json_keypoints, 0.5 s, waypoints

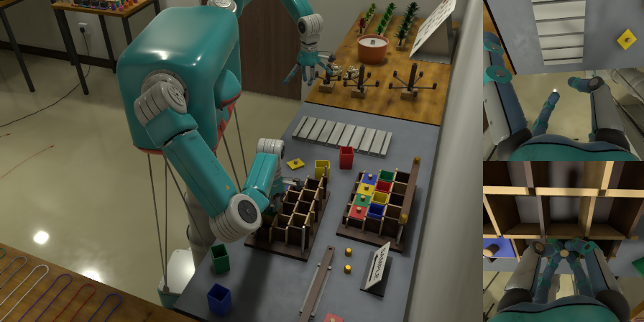R 270 -128 67, 1 -1 -100, -80 -60 0, 8, tips 0 -10 122, 12 0 123, 0 11 122, -9 0 123. L 325 386 229, -1 0 -100, 48 -88 0, 23, tips 0 18 123, 96 0 108, 0 -18 123, -92 0 112. Base. Camera 434 -1110 1045, -19 76 -62, 98 21 -5
{"right": {"points": [268.6, -126.5, 187.1, 281.3, -119.5, 67.1, 258.9, -136.3, 67.0], "thumb": [0.0, -10.0, 122.4], "index": [12.0, 0.0, 123.0], "middle": [0.0, 11.5, 122.3], "ring": [-9.4, 0.0, 122.8]}, "left": {"points": [326.4, 385.6, 349.3, 335.5, 366.7, 229.2, 315.0, 404.5, 229.4], "thumb": [0.0, 18.2, 122.9], "index": [96.2, 0.0, 108.3], "middle": [0.0, -18.2, 123.5], "ring": [-92.2, 0.0, 112.0]}, "base": [0.0, 0.0, 0.000]}

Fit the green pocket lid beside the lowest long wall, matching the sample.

{"right": {"points": [268.9, -126.6, 186.8, 285.4, -116.5, 66.9, 255.3, -139.1, 66.8], "thumb": [0.0, -13.9, 122.0], "index": [17.3, 0.0, 122.3], "middle": [0.0, 15.5, 121.7], "ring": [-14.1, 0.0, 122.2]}, "left": {"points": [326.4, 385.5, 349.4, 335.5, 366.7, 229.3, 315.1, 404.3, 229.5], "index": [96.4, 0.0, 108.1], "middle": [0.0, -18.3, 123.4], "ring": [-95.6, 0.0, 108.9]}}
